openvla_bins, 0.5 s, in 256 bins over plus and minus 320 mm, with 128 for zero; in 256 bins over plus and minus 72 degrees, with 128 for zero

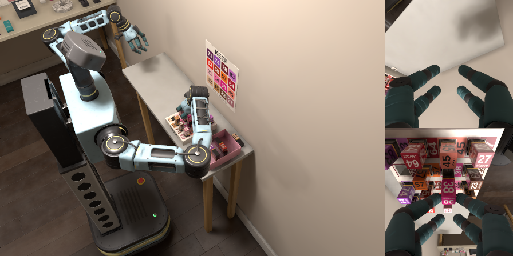R -25 -75 1489, -21 27 94, -85 43 -31, 18, tips 19 -17 131, 19 17 131, -19 15 131, -19 -15 131. L -254 -412 1672, 51 56 65, 7 -78 62, 26, tips 19 21 131, 19 -21 131, -19 -21 131, -19 21 131. Base. Camera 1228, -4 -62 -78

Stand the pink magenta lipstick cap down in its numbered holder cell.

129 134 134 128 128 128 35 128 128 128 128 128 128 128 128 128 128 128 128 128 128 128 128 128 128 61 128 128 128 128 128 128 128 128 128 128 128 128 128 128 128
